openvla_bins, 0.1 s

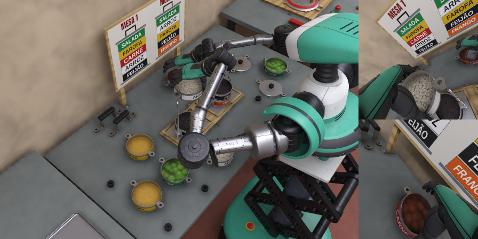R 4 -204 1677, -9 63 77, -95 -28 12, 96, tips 15 -31 112, 21 124 112, 4 125 113, -13 125 110, -29 121 89. L 42 -127 1340, -9 61 78, 91 38 -19, 96, tips 15 12 123, 21 -111 120, 4 -110 124, -13 -106 121, -28 -102 103. Base. Camera 1201, 0 -65 -76

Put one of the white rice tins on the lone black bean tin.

128 129 130 128 128 128 255 128 128 128 128 128 128 128 128 128 128 128 128 128 128 128 128 129 129 128 128 128 243 128 128 128 128 128 128 128 128 128 128 128 128 128 128 128 128 128 128
